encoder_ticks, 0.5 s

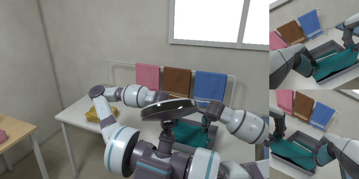R joints 115 52 -53 144 71 -102 84, 539 -109 1019, 0 16 -99, 100 0 0, 0, tips 21 49 153, 30 66 154, 6 65 154. L joints 137 52 -78 143 74 -91 94, 538 74 1019, 0 -15 -99, -100 -1 0, 0, tips 22 -48 153, 30 -66 154, 6 -61 155. Torso joints 292. Base. Camera -554 -242 1816, 78 43 -44, 46 -88 -4
3352,2642,1442,3683,2854,891,3008,0,21,49,153,30,66,154,6,65,154,3609,2638,1159,3674,2888,1018,3118,0,22,-48,153,30,-66,154,6,-61,155,292,0,0,2048

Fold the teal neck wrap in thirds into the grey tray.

3332,2645,1431,3661,2838,907,2985,0,23,58,150,30,60,153,6,63,153,3586,2635,1148,3650,2873,1033,3100,0,23,-57,150,29,-61,152,7,-57,153,292,0,0,2048
